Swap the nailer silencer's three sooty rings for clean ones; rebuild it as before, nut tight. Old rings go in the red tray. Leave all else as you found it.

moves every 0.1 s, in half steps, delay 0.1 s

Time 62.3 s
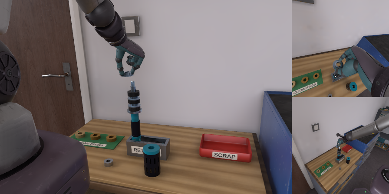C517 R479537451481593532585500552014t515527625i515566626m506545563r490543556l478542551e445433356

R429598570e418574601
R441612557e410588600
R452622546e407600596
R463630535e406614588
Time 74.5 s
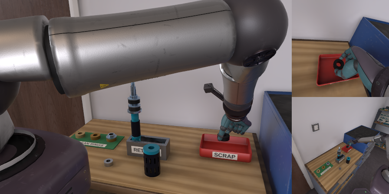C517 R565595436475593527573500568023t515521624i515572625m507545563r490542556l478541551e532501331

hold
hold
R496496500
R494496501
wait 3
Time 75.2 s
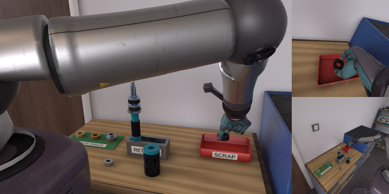C517 R564594437475593527573500568023t515521624i515572625m507545563r490542556l478541551e532501332

R494514501
R492530503
R491550505
R494556503e501546516
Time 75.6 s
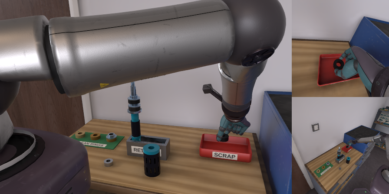C517 R564597437475593527573500568023t515521624i515572625m507545563r490542556l478541551e532503333

R496554502e499544510
R496544500502500500500e499536508
R498526500e499520508
hold
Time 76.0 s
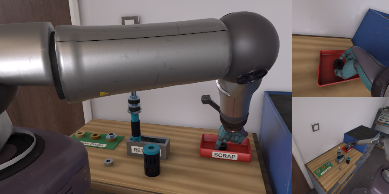C517 R563606438474593527573500569023t515521624i515572625m507545563r490542556l478541551e532510335

R498500500500500500500
R498498498
hold
hold
Rt501506499i501494499
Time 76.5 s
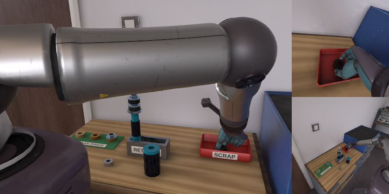C517 R563607438474593528573500569023t515521624i515572625m507545563r490542556l478541551e532510335

Rt500499500i500499500
Rt500498500i500502500
Rt500496500i500504500
Rt500494500i500507500m500499503r500499502l500499501
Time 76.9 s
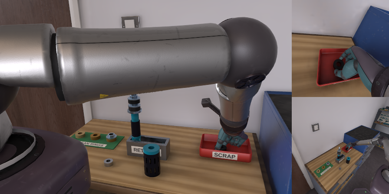C517 R563607438474593528573500569026t515519624i515573625m507545563r490542556l478541551e532510335

Rt500495500m500499507r500497503l501498505
Rt500498500m500498507r500499506l500499504
Rm500500506r500500504l500499503
R498484500m500500505r500499503l501499504
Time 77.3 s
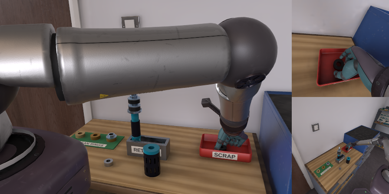C517 R563607438474593528573500569033t514514624i515579625m507543570r490540561l478540555e532510335

R498460500r500500502l501499504
R492430499t501505500i500495500r500500504
R482404498500502500500l500500502
R464388501500504500500t500505500i500495500
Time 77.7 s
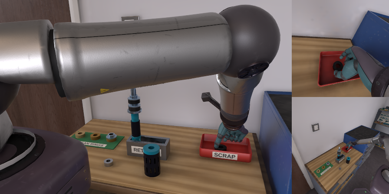C517 R563598438474593528573500568027t515518624i515576625m506543574r490540566l479539559e531502334

R442382503500508500500t500504500i500496500e457340534
R423384503500508500500i500496500r500500499l500501499e433326552
R411388504500508500500i500499500r500501500l500501500
R405392501500508500500t500503500i500496500
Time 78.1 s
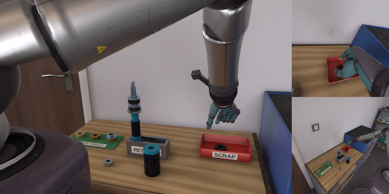C517 R554582439475593529575500566022t515521624i515572625m507543574r490540566l478539559e526482338

R401394503500510500500t500500501i500501500r500500501
R399398503500510500500t500499500i500501500
R397400505500508500500t500499500
R395402504498508502500
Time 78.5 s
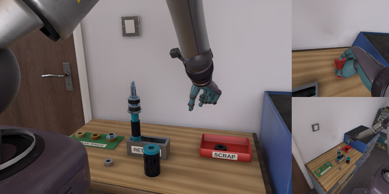C517 R538565439477593530579499562022t515521625i515572625m507543574r490540566l478540560e507456349

R391406502498508502500
R389408504498508502500
R387412504500508500500
R385414505500508500500e377438487
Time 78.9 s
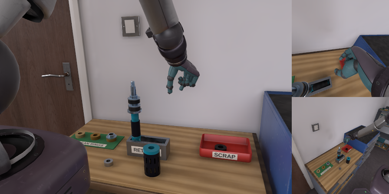C517 R519548441478593531582500557022t515521624i515572625m507543574r490540566l478540560e481438351

R383418505500508500500
R381424505500508500500
R379432505500508500500
R389454502
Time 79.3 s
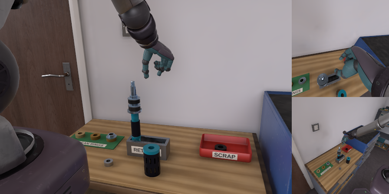C517 R499535442480593532585500553022t515521624i515572625m507543574r490540566l478540560e462430347

R409484502
R440518500
R470542501
R488544499
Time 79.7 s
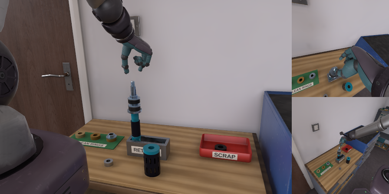C517 R488534442481593532585500552022t515521624i515572625m507543574r490540566l478540560e453428346

hold
hold
R500502496
hold
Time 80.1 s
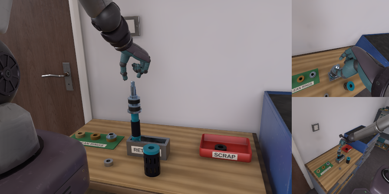C517 R487539442481593532585500552022t515521624i515572625m507543574r490540566l478540560e449430351

hold
R502518498
R502538496
R502564496
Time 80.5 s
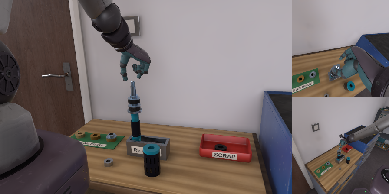C517 R487540442480593532585500552022t515521624i515572625m507543574r490540566l478540560e449431352

R502576496e426552582
R502570498500502500500e433554576
R502554498e448548560
R502532498
